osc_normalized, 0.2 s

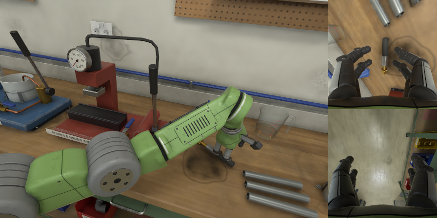R 627 114 995, 0 0 -100, 0 100 0, 126, tips 18 -74 147, 18 74 147, -18 74 147, -18 -74 147. L 609 700 972, 26 41 -87, -49 -72 -49, 52, tips 18 34 147, 18 -34 147, -18 -34 147, -18 34 147. Camera 458 204 1379, -18 84 -51, 96 26 8

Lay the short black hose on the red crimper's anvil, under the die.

[-0.003, -0.004, -0.098, 0.000, 0.000, 0.000, -1.00, 0.000, 0.000, 0.000, 0.000, 0.000, 0.000, 0.000, 0.000, 0.000, 0.000, 0.000, 0.000, 0.001, -0.001, -0.103, 0.000, 0.000, 0.000, 0.17, 0.000, 0.000, 0.000, 0.000, 0.000, 0.000, 0.000, 0.000, 0.000, 0.000, 0.000, 0.000]
